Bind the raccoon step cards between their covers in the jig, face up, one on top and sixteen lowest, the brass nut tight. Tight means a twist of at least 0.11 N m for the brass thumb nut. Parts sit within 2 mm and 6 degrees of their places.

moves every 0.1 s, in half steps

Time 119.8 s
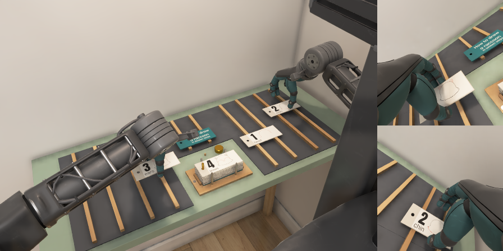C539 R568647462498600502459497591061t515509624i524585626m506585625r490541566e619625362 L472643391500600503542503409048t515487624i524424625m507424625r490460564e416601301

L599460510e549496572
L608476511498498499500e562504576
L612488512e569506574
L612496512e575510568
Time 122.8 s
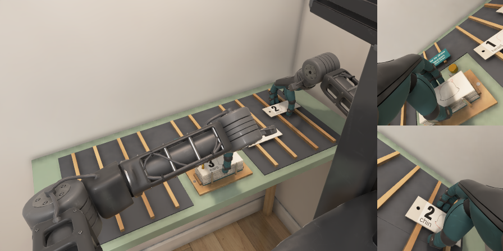C539 R568655462498600502459497591055t515512625i524583626m506582626r490541566e619627360 L511648396499600502541502409048t515487624i524424625m507424625r490460564e443607326

Ri500489500 L500480500t500501500i500499500m500499500r500500501
Rt500502500i500499500m500499500 L496464499t500503500i500496500m500496500r500500501e496480507
Ri499503499m500501499r500500499 L477454495t500505500i500494500m500494500
Rr500500498 L450452491t500505500i500493500m500492500r500500501
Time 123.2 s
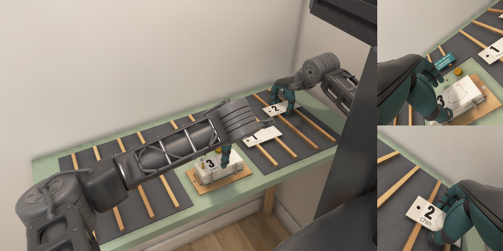C539 R568655462498600502459497591048t515515625i524579625m506579625r490541565e619628360 L509641395499600502541502409056t515490624i524419625m507420626r490460564e441604326

R498500499t500503500i500499500m500498500 L421460484500498500500t500502500
R498498499m500498500 L402470478r500500501
R498484499r500500499 L391478474e420480435
R497468497 L388480475r500500501e423476430
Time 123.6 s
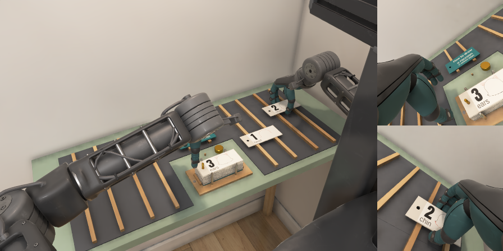C539 R568654462498600502459497591048t515516625i524579626m506578626r490541564e619627361 L492635391499600502542503409061t515492624i524416625m507415625r490460565e427601316

R484456484 L388478475e428476423
R471454466 L390480476e433480418
R451464443 L393480475500498500500e442478419
R437474428 L398482476
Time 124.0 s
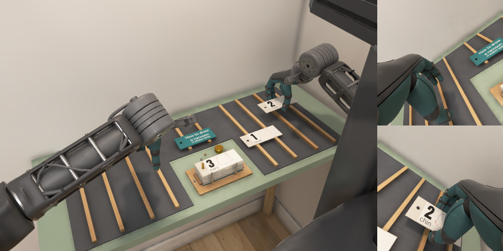C539 R561645454498600503460497591048t515516625i524579626m506578626r490541563e619628360 L467631385499600503542503409061t515492624i524416625m507415625r490460566e413596300

R428480417 L418484481
R426482414e492520487 L441490488
R427482412 L471494493
R426480414
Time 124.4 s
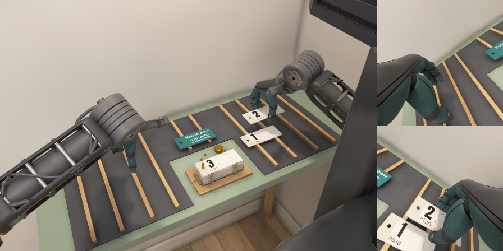C539 R548641438498600503460496591048t515516625i524579626m506578626r490541563e618632357 L456629383499600503543503410061t515492624i524416625m507415625r490460566e408593290

R424482413
R423484413498498499500
R423486413
R424490413 L500500500501500498500
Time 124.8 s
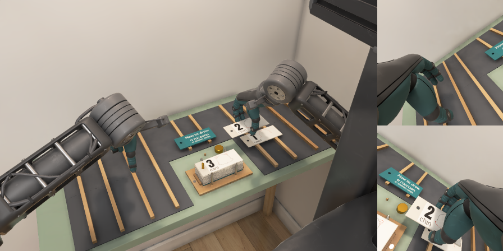C539 R530638418498600503459497591048t515516625i524579626m506578626r490541563e611636355 L456629383499600503542503410061t515492624i524416625m507415625r490460566e408593290

R425496412
R425500412
R430502417
R437506428
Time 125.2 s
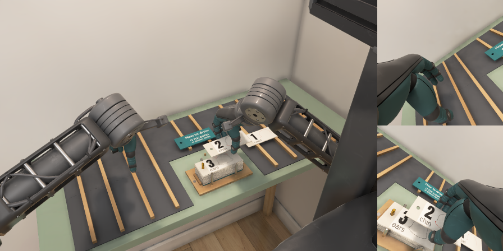C539 R516638401498600503459497591048t515516625i524579626m506578626r490541563e601639352 L456629383500600503542503410061t515492624i524416625m507415625r490460566e408593290

R455514448
R476520469
R491516489
hold
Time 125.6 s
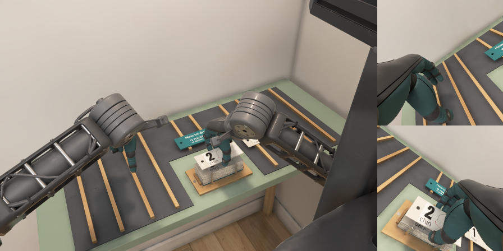C539 R511641395498600502459497591048t515516625i524579626m506578626r490541563e597641350 L456629383500600503542503410061t515492624i524416625m507415625r490460566e408593290

hold
R500500500
hold
R503504499499498504500
R503506499496498505500
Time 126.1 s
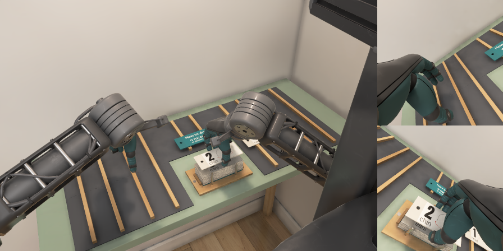C539 R511641395498600502459497591048t515516625i524579626m506578626r490541563e597641350 L456629383500600503542503410061t515492624i524416625m507415625r490460566e408593289

R503510499497498503500
R500510500
R500508500
hold
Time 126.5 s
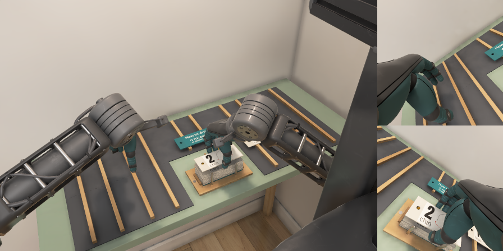C539 R511643395496600500458498591048t515516625i524579626m506578626r490541563e599642349 L456629383500600503542503410061t515492624i524416625m507415625r490460566e408593289

hold
hold
R500506500
R500514500500502500500
R500520500
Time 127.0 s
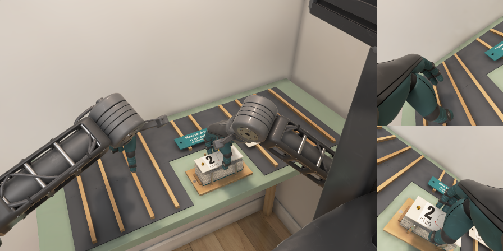C539 R511644395496600501458498591048t515516625i524579626m506578626r490541563e599642348 L456629383500600503542503410061t515492624i524416625m507415625r490460566e408593290

R500518500
R500512500
hold
hold
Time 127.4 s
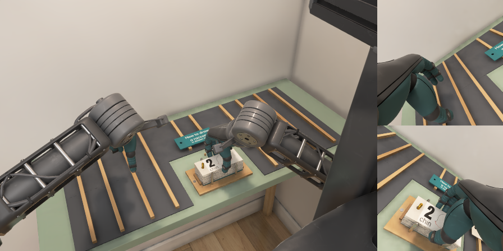C539 R511647395496600501459498591047t515516625i524579626m506578626r490541563e600643347 L456629383500600503542503410061t515492624i524416625m507415625r490460566e408593290

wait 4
Rt501501500m500499500
R502496501t499500500i500499500m500499500
R502480501t500498500i500502500m500502500
R505464506t500496500i500505500m500505500
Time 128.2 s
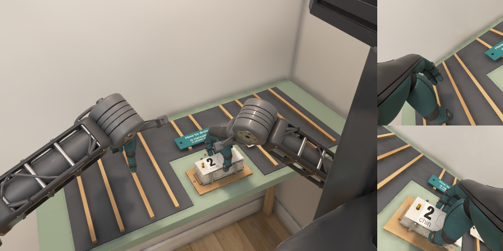C539 R511644395496600500459498591050t515514625i524579626m506579626r490541563e599643348 L456629383500600503542503410061t515492624i524416625m507415625r490460566e408593290

R522458524t500493500i500507500m500507500r500500501
R546466546t500495500i500505500r500500502e526480523
R569482568501500498500i500502500
R580498578501502498500
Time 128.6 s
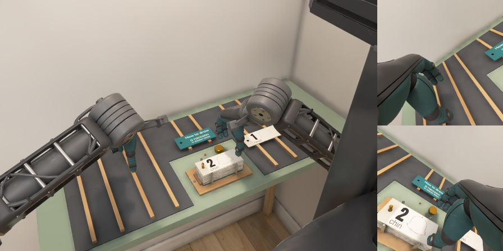C539 R519639403496600501459498591061t515509625i524585626m506585626r490541565e604639352 L456628383500600503542503410061t515492624i524416625m507415625r490460566e408593289

R584510581501502498500r500500501
R584516581503502499500 L500500500
R584522581
R579526575
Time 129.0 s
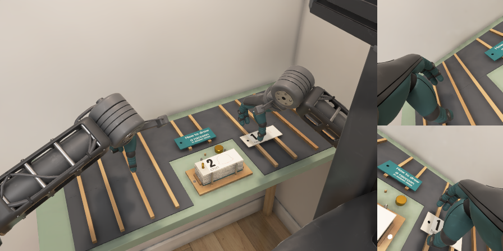C539 R538642422497600502460497591061t515509625i524585626m506585626r490541566e615637352 L456629383500600503542503409061t515492624i524416625m507415625r490460566e408593290

R558528556
R535528534
R515520513
R505510504
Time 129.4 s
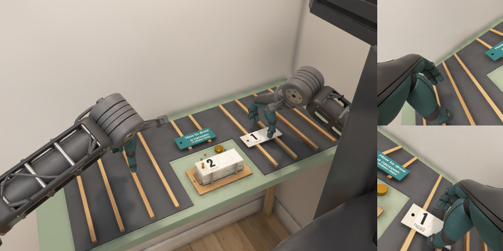C539 R545647428497600502460497591061t515509625i524585626m506585626r490541566e620637351 L456629383500600503542503410061t515492624i524416625m507415625r490460566e408593290

hold
hold
R500520500501502498500
R501538498
R499544497
